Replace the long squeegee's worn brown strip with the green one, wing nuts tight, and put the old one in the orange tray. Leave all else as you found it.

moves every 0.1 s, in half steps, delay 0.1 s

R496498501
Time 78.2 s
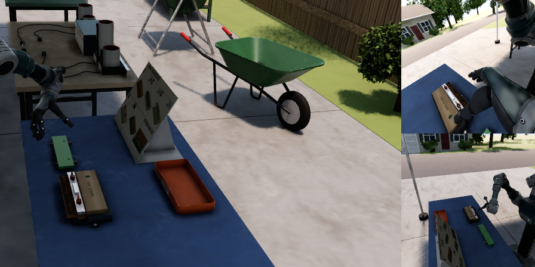C526 R397704656560561449436498423096t515488623i521606624m504606625r487607622l472604602e359638636

R496496501
R498488500e502492502
R498478500e502480502
R496468501e502470502
R496460501e502464502
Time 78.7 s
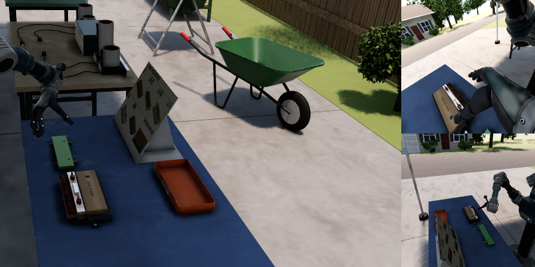C526 R397701656560561449436498423096t515488623i521606624m504606625r487607622l472604602e358635636

R496452501e500458500
R498446500e500456498
R498450500e500458500
R498456502e502460502
R496460503e502460502
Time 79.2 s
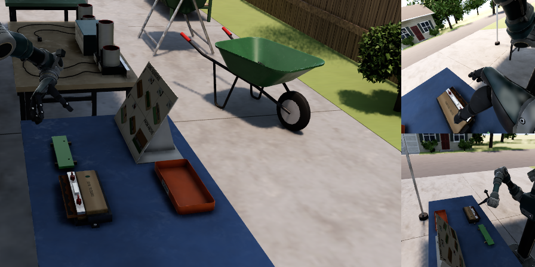C526 R397688656560561449436498423096t515488623i521606624m504606625r487607622l472604602e358624636

R496458501e502460502
R496456501e502460500
R496458501e502460502
R498458500e502460502
R498458500e502460502
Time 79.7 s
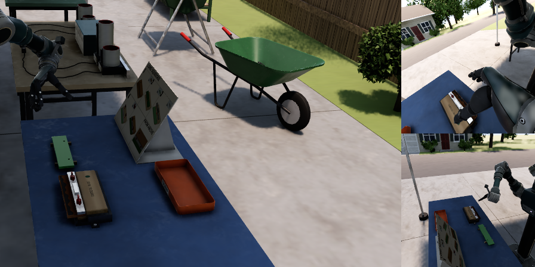C526 R397677656560561449436498423096t515488623i521606624m504606625r487607622l472604602e358613636

R496456501e502460502
R496456501e502460502
R496456501e502460502
R496458501e502460502
R496458501e502460502
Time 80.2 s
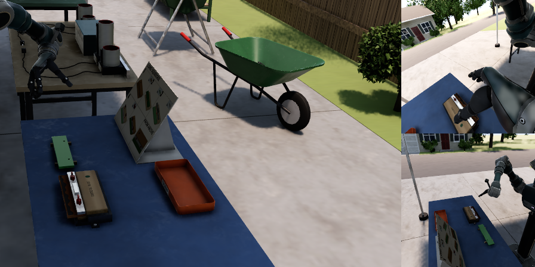C526 R397665656560561449436498423096t515488623i521606624m504606625r487607622l472604602e358601636

R496458503e502460502
R498458502e502460502
R498456500e502460502
R496456501e502460500
R496460501e502462502
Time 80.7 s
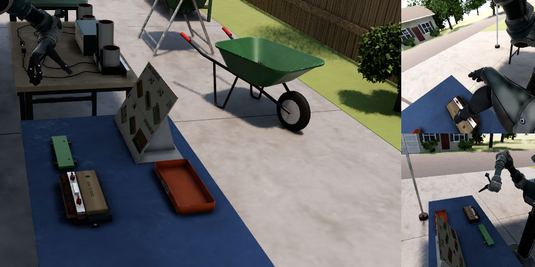C526 R397654656560561449436498423096t515488623i521606624m504606625r487607622l472604602e358590636

R496468501e505464503
R496478501e505472505
hold
R496496501
hold
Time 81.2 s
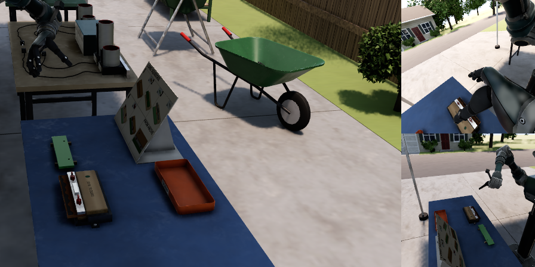C526 R397649656560561449436498423096t515488623i521606624m504606625r487607622l472604602e359582636

hold
hold
B501499499
B504492495
B509480489
B515467482
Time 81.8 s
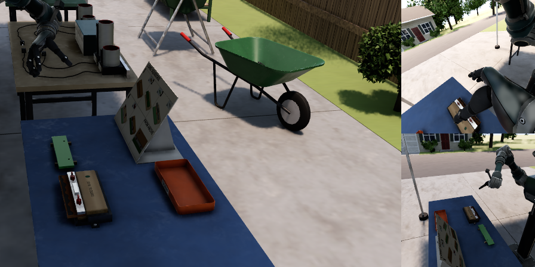C526 R397648655560561448436498423096t515488623i521606624m504606625r487607622l472604602e359582635

B519459477
B520454474
B520454474
B519458477
B515466481
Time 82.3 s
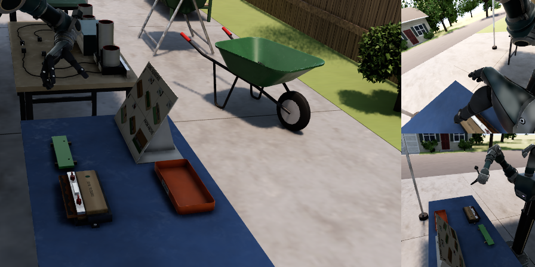C526 R416649629555562444430498429096t515488623i521606624m504606625r487607622l472604602e375582613

B510477487
B505490494
hold
hold
hold
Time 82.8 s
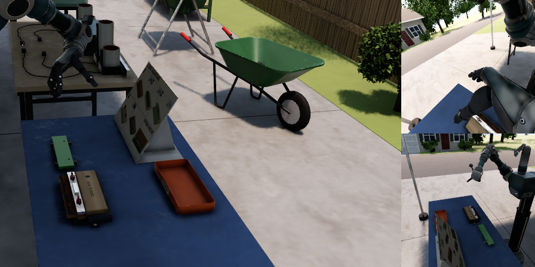C526 R423648616553561442427498432096t515488623i521606624m504606625r487607622l472604602e382582602

hold
hold
hold
hold
R495498505
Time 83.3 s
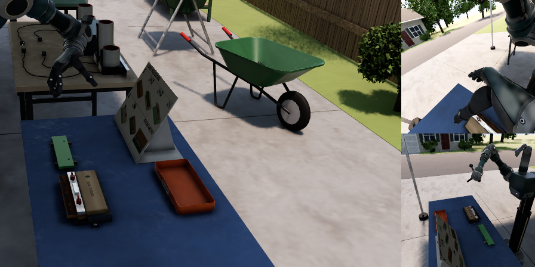C526 R423648616553561442427498432096t515488623i521606624m504606625r487607622l472604602e383582601

hold
hold
Rt502501500i500502499
Rt527518502i501506497m500506499r500502499
Rt554548492i503523487m500519496r499511496l498503498
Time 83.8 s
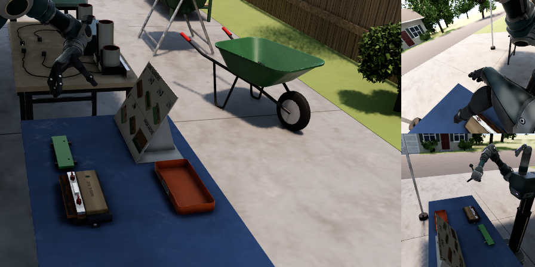C526 R423648616553561442427498432096t517489623i521605624m504606625r487607622l472604602e383582602

Rt557576473i505533478m500534487r497525488l495507495
Rt526589455i505533474m500534484r496529483l491514489
Rt490573458i503522480m501527482r497520487l490516485
Rt478543474i501509490r498510492l493512488
Rt489515490i500500499r499505495l497505494
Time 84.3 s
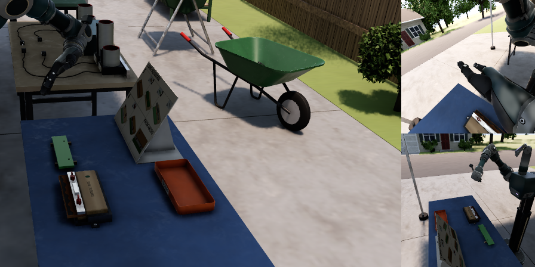C526 R423648616553561442427498432037t569593580i526641600m504650606r484638605l463618592e383582602

Rt496498503i495483515m499486511r499498501l499500500
Rt495483511i491454526m499441522r501468516l501486509
Rt484469513i491425522m500402497r505419507l507447512
Rt473459505i496428509m502412461r507407468l515424487
Rt469459495i500456499m503451453r505436448l514438461
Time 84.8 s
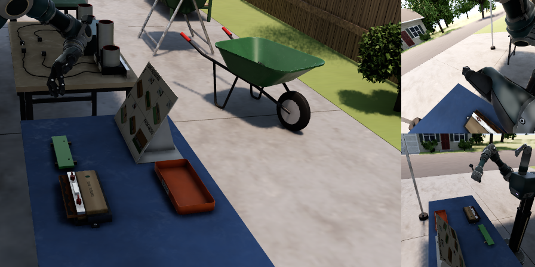C526 R423648616553561442427498432000t549580588i516581629m503571618r486582618l465584605e383582602

Rt479474493i501485497r503479457l512473458
Rt489486495i500496499
Rm500499495
Rt497498498m500500496r500500499l500500498
R496502503t498498499i500498499
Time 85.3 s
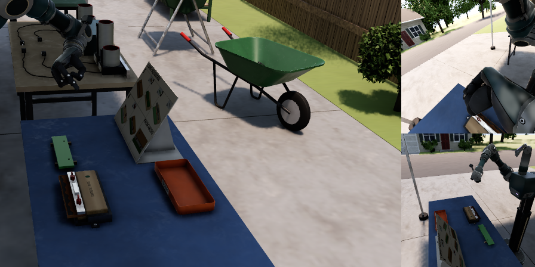C526 R423648616553561442427498432000t524545582i517550625m506543576r490540567l477539560e383582602

R499508504502498498500t499499499
R501516508506496497500t498500498i500499500e515512495
R502526512507494497500i500499500e522520490
R503534516509494496500i500499500e525526491
R504540520511492494500i500499500e529530490
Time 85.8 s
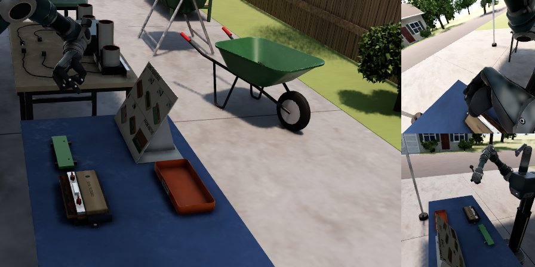C526 R424653618556563446429502429000t521544580i517548624m506544574r490540567l477538560e385584601

R503546524515492493500i500501500e532534486
R501554528519492492500e535538483
R500558533523492492500e539546480
R499562535529492490500i500502501e540552476
R497566537533496490500i500502501e539558472
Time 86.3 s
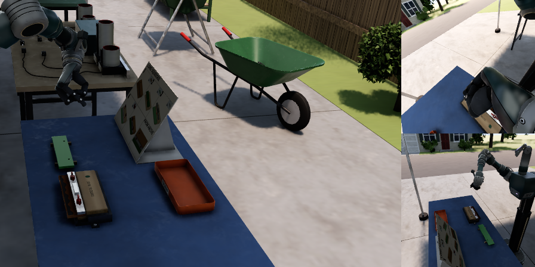C526 R426667626564566461435519426000t521544580i518546624m506544574r490540567l477538560e394593597

R494566542537498489500e539564470
R493566546541500490500e538570466
R491562549547504489500e535576461
R489558549551510490500e532584455
R487554549553514490500e526584456
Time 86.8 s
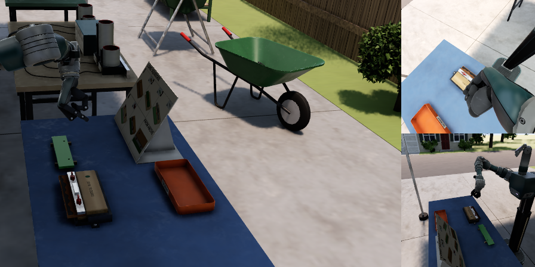C526 R425685638570570486438551441000t521544580i518548625m506544574r490540567l477538560e404611589

R489548549557520491500e520590447
R493538546562526492500e513594440
R498528541564532492500e505592440
R501508538566536496500e496588436
R502472544569530501500e488570437
